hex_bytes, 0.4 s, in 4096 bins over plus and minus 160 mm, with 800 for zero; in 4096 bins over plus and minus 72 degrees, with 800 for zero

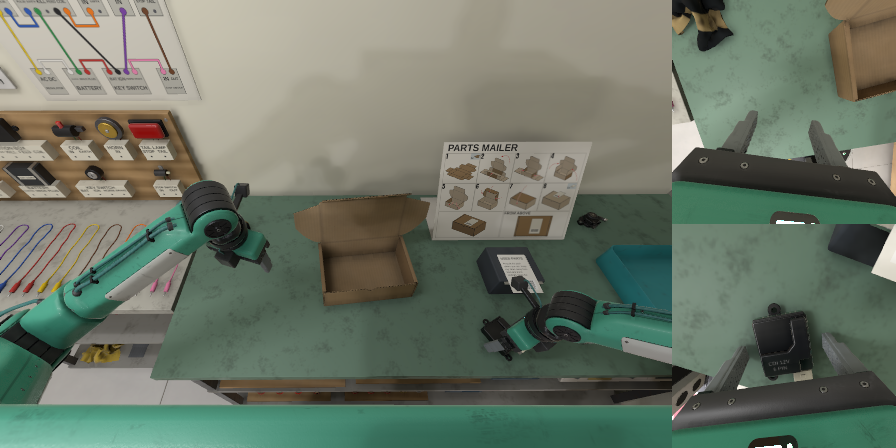R 415 717 238, -9 98 15, 88 0 48, 95. L -186 537 340, 6 99 16, 95 0 -32, 67. Base. Head 0 50. Camera 738, 0 77 64, 100 0 0

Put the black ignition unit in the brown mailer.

7F87FE80B7F77F87FE7F280080080080080080064D800800800800800
